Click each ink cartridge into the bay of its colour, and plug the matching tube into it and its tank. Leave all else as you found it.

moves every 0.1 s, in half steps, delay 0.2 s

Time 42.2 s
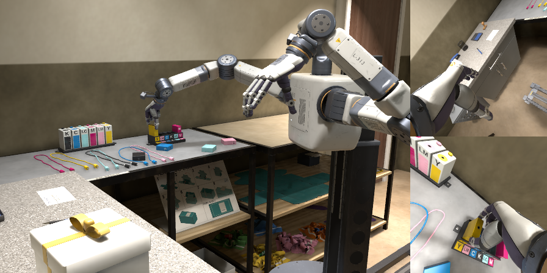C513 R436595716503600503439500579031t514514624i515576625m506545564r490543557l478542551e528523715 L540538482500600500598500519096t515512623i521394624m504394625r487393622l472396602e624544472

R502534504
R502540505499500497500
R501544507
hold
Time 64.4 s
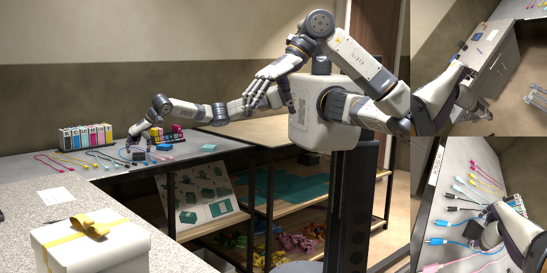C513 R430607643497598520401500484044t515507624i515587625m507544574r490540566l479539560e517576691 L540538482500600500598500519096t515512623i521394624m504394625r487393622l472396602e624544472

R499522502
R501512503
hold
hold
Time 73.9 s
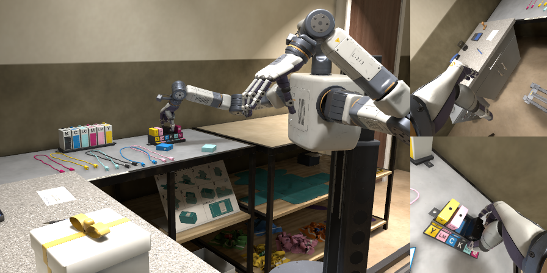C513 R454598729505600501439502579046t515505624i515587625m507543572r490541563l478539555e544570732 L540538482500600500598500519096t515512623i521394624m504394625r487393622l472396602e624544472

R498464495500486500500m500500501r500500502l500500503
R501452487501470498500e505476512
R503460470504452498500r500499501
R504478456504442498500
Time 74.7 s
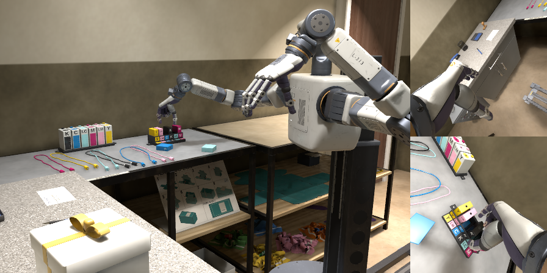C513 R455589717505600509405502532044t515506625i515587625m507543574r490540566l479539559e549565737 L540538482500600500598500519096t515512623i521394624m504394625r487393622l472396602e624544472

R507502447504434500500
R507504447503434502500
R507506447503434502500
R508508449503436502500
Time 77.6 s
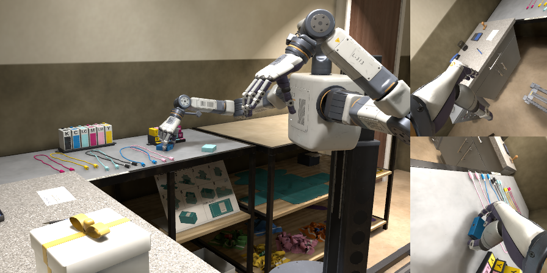C513 R458613687482598508460500408044t515506625i515587625m507543574r490540566l479539560e549575734 L540538482500600500598500519096t515512623i521394624m504394625r487393622l472396602e624543472

hold
Ri500494500
Rt500503500i500494500
Rt500503500
Rt500503500i500495500
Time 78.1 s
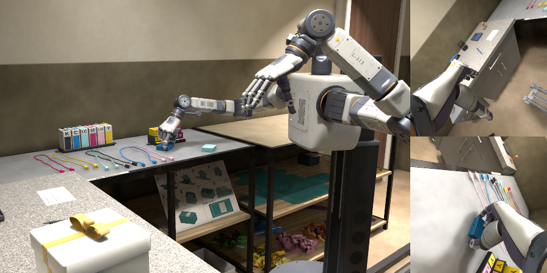C513 R458612687482598508460500408037t515510625i515580625m507543574r490540566l479539560e549575734 L540538482500600500598500519096t515512623i521394624m504394625r487393622l472396602e624543472

Rt500499500i499500500
Rt500501500i500499500r500500499l500500499
R499494502i500498500m500500499
R496484502m500500498r500500498
R491476504l500500499
R484468505t500502500
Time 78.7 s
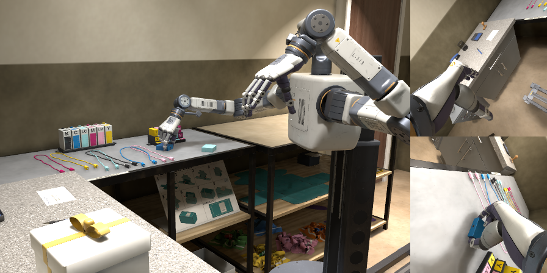C513 R458612687482598508460500408035t515511625i515578625m507543574r490540565l479539559e549575734 L540538482500600500598500519096t515512623i521394624m504394625r487393622l472396602e624543472

R477466508
R473468512r500501499
R473470512
R478472510
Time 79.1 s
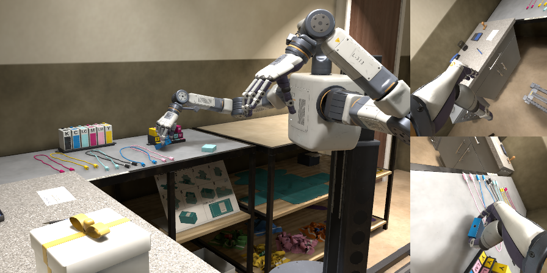C513 R454605689482598508460500408035t515511625i515578625m507543572r490540564l478539558e544573731 L540538482500600500598500519096t515512623i521394624m504394625r487393622l472396602e624543472

R487476506
R495484502
R499490502
hold
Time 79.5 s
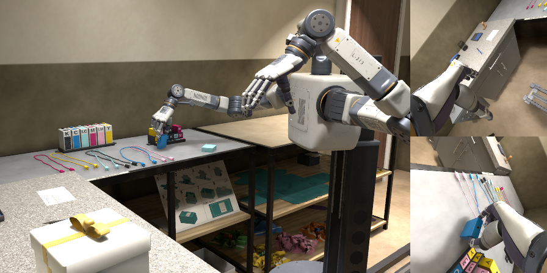C513 R450600690482598508460500408035t515511625i515578625m507543572r490541563l478539558e541572729 L540538482500600500598500519096t515512623i521394624m504394625r487393622l472396602e624543472

R500498500
hold
hold
R500474500500508500500t500506500i500494500m500500499l501500499
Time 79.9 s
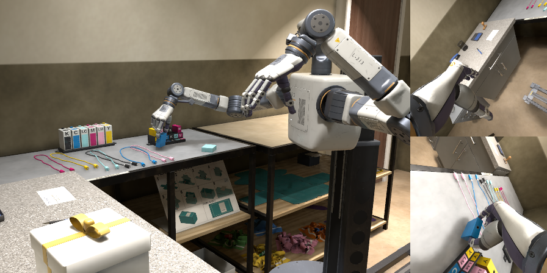C513 R450599691482598508460500408035t515511625i515578625m507543572r490541563l478539558e541572729 L540538482500600500598500519096t515512623i521394624m504394625r487393622l472396602e624543472

R500450504498518499500t501511499i501490499m500500497r500500498l501501498
R499440518499538497500t501512499i501488499r500500497
R498446529498554496500t501513499i501487498m500500497l501500498
R496454539496562495500m500500497r500500497l500500498
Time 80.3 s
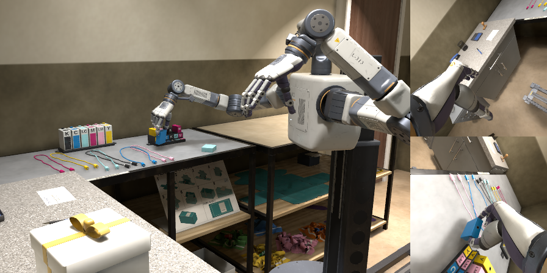C513 R450592691483598509452500412033t515512625i515577626m507544570r490541562l479540557e541569730 L540538482500600500598500519096t515512623i521394624m504394625r487393622l472396602e624543472

R495464541493566496500m500500497l500500498e515478518
R496470544495566497500m500500497r500501497l500500498e512476516
R497472542495566497500
R496474544495566497500m500500497r500501498l500501498
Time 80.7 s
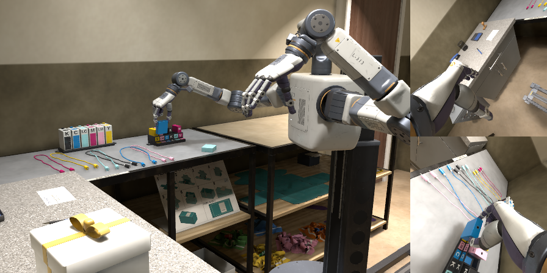C513 R449583700492599511417499444033t515512625i514576625m507544567r490541559l479540554e544564734 L540538482500600500598500519096t515512623i521394624m504394625r487393622l472396602e624544472

R497478542494566499500
R497482542493566501500
R496486544493566501500t500513499m500501499r500501499l500501499
R496488544495566502500
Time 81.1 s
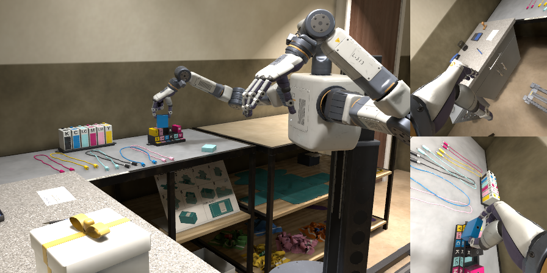C513 R449578709498600509401499490033t515512625i514576625m507544564r490542557l478541552e544562734 L540538482500600500598500519096t515512623i521394624m504394625r487393622l472396602e624544472

R496490544495566502500
R498494540495566502500
R498498540495564502500
R499508534496560502500
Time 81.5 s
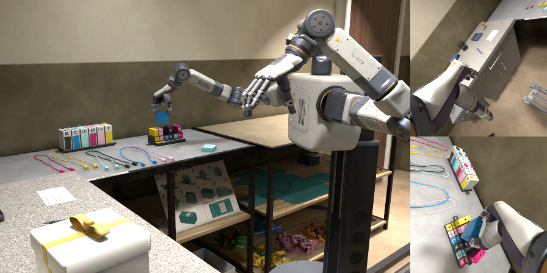C513 R448576718501600504407499538033t515512625i514576625m507544563r490542556l478542551e541562732 L540538482500600500598500519096t515512623i521394624m504394625r487393622l472396602e624544472

R501520523498554503500
R500524512498540503500
R500524504499526502500
R499516502500514500500
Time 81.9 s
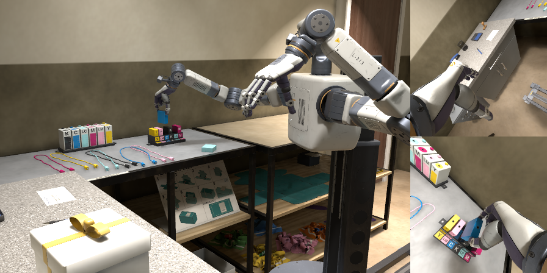C513 R448578724500600501431499573033t515512625i514576625m507545563r490542556l478542551e538563729 L540538482500600500598500519096t515512623i521394624m504394625r487393622l472396602e624544472

hold
hold
hold
R500508500
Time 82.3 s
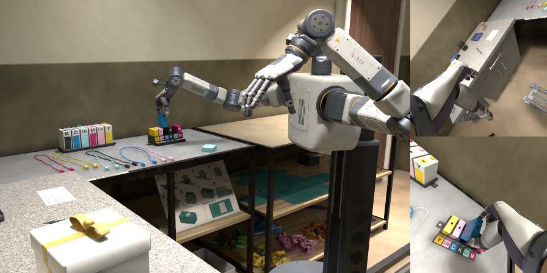C513 R448581725499600501438499579033t515512625i514576625m507545563r490542556l478542551e537564728 L540538482500600500598500519096t515512623i521394624m504394625r487393622l472396602e624544472

R500520500501500498500
R500532500502500497500e505504503
R500538500
R502540501499500497500
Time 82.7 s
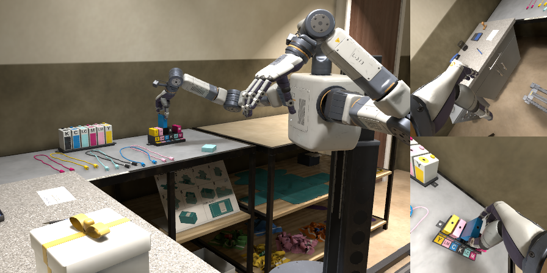C513 R448583725500600501438499579033t515512625i514576625m507545563r490542556l478542551e538565729 L540538482500600500598500519096t515512623i521394624m504394625r487393622l472396602e624544472

R500538500
R500528500
R500520500
hold
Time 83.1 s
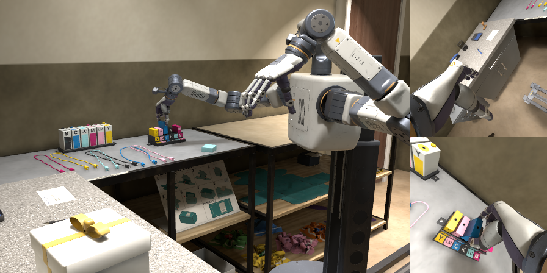C513 R448592725502600501438500579033t515512625i514576625m507545563r490542556l478542551e539567729 L540538482500600500598500519096t515512623i521394624m504394625r487393622l472396602e624544472

R500504500
hold
hold
Rt500517498i502483497
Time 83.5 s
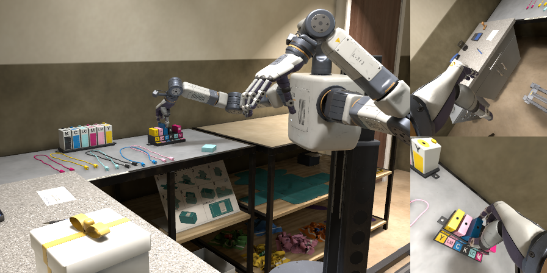C513 R448593725501600501438500579033t515512625i514576625m507545563r490542556l478542551e539567729 L540538482500600500598500519096t515512623i521394624m504394625r487393622l472396602e624543472

R500504500t501531493i504470491m500500502r500500501l501499501
R500510500t504545486i507458483m500500501
R500518500i507458483r499500500l501500500
R499524502t505546485i508457483m500500499
R499528502i508457482r500501499l500501499
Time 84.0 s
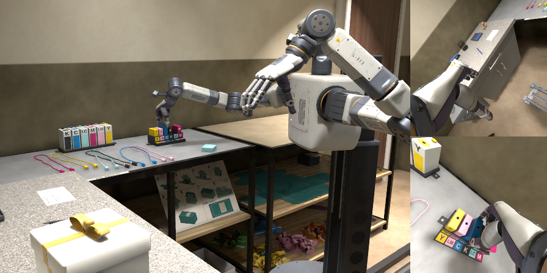C513 R448594725501600501438500579032t514513624i514575625m507545564r490542557l479541552e540568729 L540538482500600500598500519096t515512623i521394624m504394625r487393622l472396602e624543472

R499530502t504545485r500501499
R499536502
R498540503
R496540502
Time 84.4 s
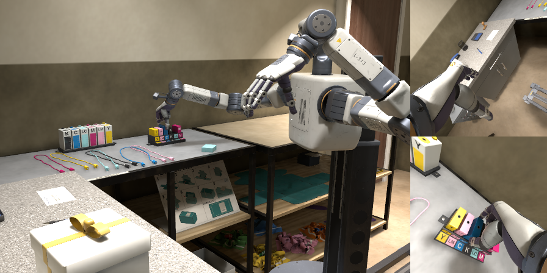C513 R448596725501600501438500579031t514514624i514576625m507544563r490543556l478542551e540569729 L541538481500600500598500519096t515512623i521394624m504394625r487393622l472396602e624543472

hold
hold
R498516503
R498504503
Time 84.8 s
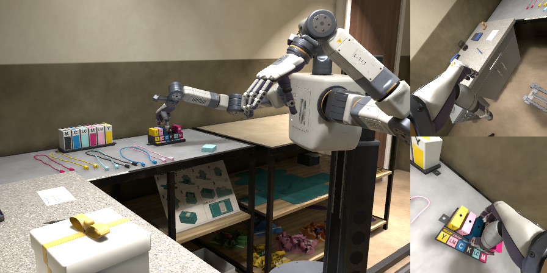C513 R448599725501600501438500579031t514514624i514576625m507544563r490543556l478542551e540570729 L541538481500600500598500519096t515512623i521394624m504394625r487393622l472396602e624543472

R498498503
R499492502
R499492502
hold
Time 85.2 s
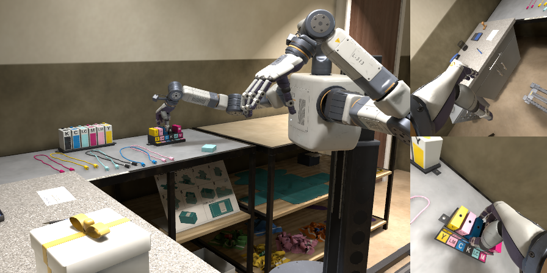C513 R448598725502600501438501579031t514514624i514576625m507544563r490543556l478542551e540569729 L540538482500600500598500519096t515512623i521394624m504394625r487393622l472396602e624544472

hold
R500498500500500500500
hold
R500498500
hold
Rt504539488i506462487
Rt501517497i502483497
R499494502t500499500i499501500
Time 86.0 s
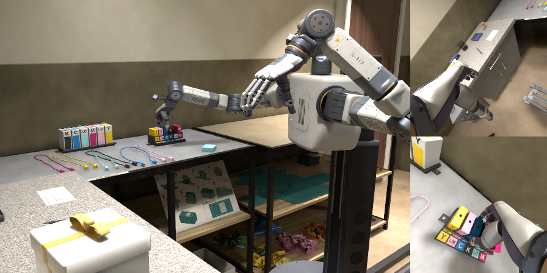C513 R448598725502600501438501579031t514514624i515576625m507544563r490543556l478542551e540569729 L540538482500600500598500519096t515512623i521394624m504394625r487393622l472396602e624543472

R497494501501498503500t499497500i498503500
Rt499496500i499505500
R502498501500500500500t500491499i500512500m500499504r500498503l500498502
Ri501508500m500500506r500499503l500499503
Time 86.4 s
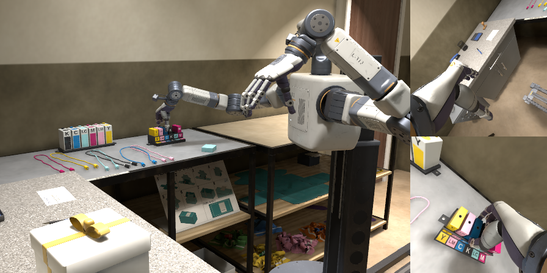C513 R448597725501600501438500578037t514510624i514579625m507544563r490543556l478542551e540569729 L540538482500600500598500519096t515512623i521394624m504394625r487393622l472396602e624543472

R500502500t501497500m500500506r500498507l501498505
Rt501502500m500500506l500499503
Rm500499505r500500504l500500502
Rr500500502l500500502
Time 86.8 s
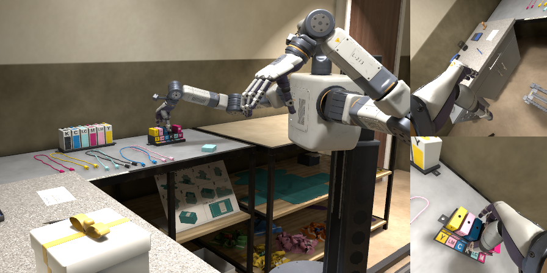C513 R448597725502600501438500578046t515504624i515587625m507544570r490541562l478540556e540569729 L540538482500600500598500519096t515512623i521394624m504394625r487393622l472396602e624543472

R503482499499498502500m500500502r500500502
R509462496498496503500
R536456486494488506500r500500502l501500501
R570464473492480509500r500499501l501500501
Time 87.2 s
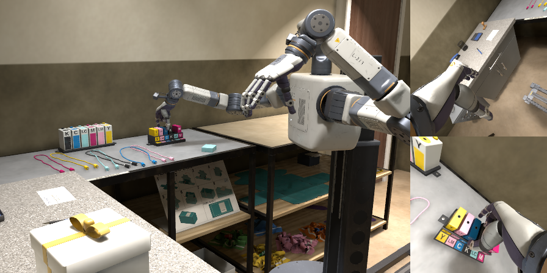C513 R449594725500600500437500578044t515506624i515587625m507543574r490541565l478540558e541568730 L540538482500600500598500519096t515512623i521394624m504394625r487393622l472396602e624543472

R593480465489478512500
R602494461486476513500l500499501
R604502458487474511500
R605506456485474510500
